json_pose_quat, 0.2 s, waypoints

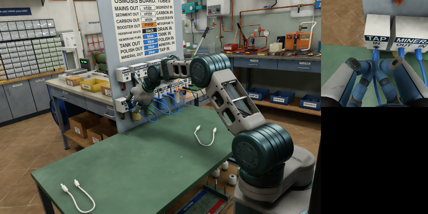R 735 62 164, 70 3 -71, -47 -73 -50, 0, tips 0 -8 158, 11 0 158, 0 11 157, -13 0 157. Base. Camera -109 712 538, 67 -66 -34, -72 -69 -8
{"arm": {"position": [0.735, 0.062, 0.164], "rotation": [0.154, -0.862, 0.333, -0.349], "gripper": 0.000, "thumb": [0.000, -0.008, 0.158], "index": [0.011, 0.000, 0.158], "middle": [0.000, 0.011, 0.157], "ring": [-0.013, 0.000, 0.157]}, "base": [0.000, 0.000, 0.000]}

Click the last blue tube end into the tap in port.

{"arm": {"position": [0.743, 0.062, 0.158], "rotation": [0.156, -0.864, 0.329, -0.346], "thumb": [0.000, 0.002, 0.152], "index": [-0.005, 0.000, 0.150], "middle": [0.000, -0.001, 0.150], "ring": [0.000, 0.000, 0.150]}}
